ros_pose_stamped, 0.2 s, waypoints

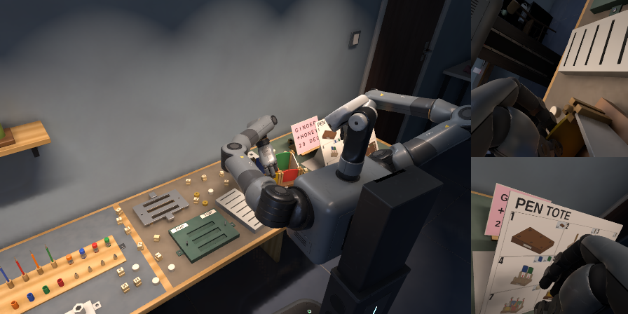R 419 -400 242, -1 0 -100, 82 -57 -1, 15, tips 17 31 124, 25 63 125, 6 62 125, -13 41 66. L 506 -68 97, -10 -28 -95, 96 -28 -2, 4, tips 17 -36 123, 24 -57 124, 6 -55 124, -14 -43 57. Base. Camera -445 654 1012, 71 -41 -57, -48 -88 2
right_pose: {position: {x: 0.4188, y: -0.3998, z: 0.2422}, orientation: {x: -0.887, y: -0.461, z: 0.006, w: 0.001}}
right_gripper: {position: 0.0150}
right_thumb: {thumb_x: 0.0171, thumb_y: 0.0312, thumb_z: 0.1239}
right_index: {index_x: 0.0249, index_y: 0.0629, index_z: 0.1250}
right_middle: {middle_x: 0.0056, middle_y: 0.0624, middle_z: 0.1246}
right_ring: {ring_x: -0.0132, ring_y: 0.0407, ring_z: 0.0663}
left_pose: {position: {x: 0.5055, y: -0.0682, z: 0.0975}, orientation: {x: 0.790, y: 0.595, z: -0.126, w: 0.084}}
left_gripper: {position: 0.0037}
left_thumb: {thumb_x: 0.0167, thumb_y: -0.0361, thumb_z: 0.1232}
left_index: {index_x: 0.0244, index_y: -0.0572, index_z: 0.1243}
left_middle: {middle_x: 0.0056, middle_y: -0.0553, middle_z: 0.1245}
left_ring: {ring_x: -0.0136, ring_y: -0.0429, ring_z: 0.0565}
base: {forward: 0.0000, left: 0.0000, turn_left: 0.000}

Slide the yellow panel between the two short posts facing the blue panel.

right_pose: {position: {x: 0.4186, y: -0.3998, z: 0.2424}, orientation: {x: -0.887, y: -0.461, z: 0.006, w: 0.001}}
right_gripper: {position: 0.0152}
right_thumb: {thumb_x: 0.0170, thumb_y: 0.0313, thumb_z: 0.1239}
right_index: {index_x: 0.0252, index_y: 0.0632, index_z: 0.1247}
right_middle: {middle_x: 0.0056, middle_y: 0.0626, middle_z: 0.1247}
right_ring: {ring_x: -0.0134, ring_y: 0.0408, ring_z: 0.0658}
left_pose: {position: {x: 0.5054, y: -0.0674, z: 0.1069}, orientation: {x: 0.790, y: 0.594, z: -0.126, w: 0.084}}
left_gripper: {position: 0.0218}
left_thumb: {thumb_x: 0.0167, thumb_y: -0.0245, thumb_z: 0.1232}
left_index: {index_x: 0.0254, index_y: -0.0687, index_z: 0.1243}
left_middle: {middle_x: 0.0056, middle_y: -0.0683, middle_z: 0.1244}
left_ring: {ring_x: -0.0136, ring_y: -0.0419, ring_z: 0.0610}
base: {forward: -0.0002, left: 0.0000, turn_left: 0.000}
